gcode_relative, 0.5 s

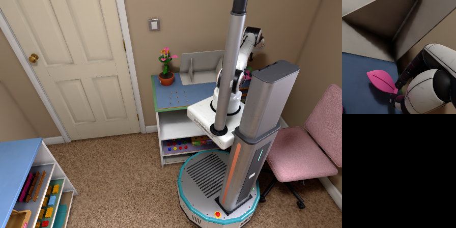R 537 -625 820, 16 -30 -94, 89 46 0, 0, tips 21 51 176, 23 82 177, 9 62 92, -14 58 82, -31 59 74. Base. Camera -574 730 1766, 64 -37 -67, -53 -85 -4

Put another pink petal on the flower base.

G91 G1 X-0.9 Y2.9 Z78.5
M100 (middle) 0.1 1.9 -1.5
M100 (ring) -0.7 2.4 -1.8
